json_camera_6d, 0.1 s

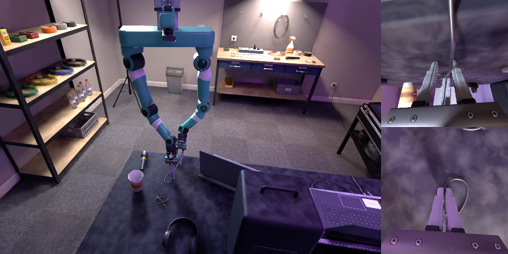R -118 327 1430, 3 99 15, -100 2 4, 4. L -89 253 1555, -15 97 -17, 98 13 -14, 26. Base. Camera 1097, 3 -83 -56
{"right": {"position": [-0.118, 0.327, 1.430], "rotation": [-0.041, 0.147, -0.988, -0.999, 0.019, 0.045], "gripper": 0.004}, "left": {"position": [-0.089, 0.253, 1.555], "rotation": [0.111, 0.190, 0.975, 0.982, 0.131, -0.137], "gripper": 0.026}, "base": [0.000, 0.000, 0.000]}

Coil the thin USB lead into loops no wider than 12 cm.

{"right": {"position": [-0.118, 0.326, 1.431], "rotation": [-0.041, 0.147, -0.988, -0.999, 0.019, 0.044], "gripper": 0.000}, "left": {"position": [-0.088, 0.253, 1.557], "rotation": [0.111, 0.183, 0.977, 0.982, 0.132, -0.136], "gripper": 0.026}, "base": [0.000, 0.000, 0.000]}
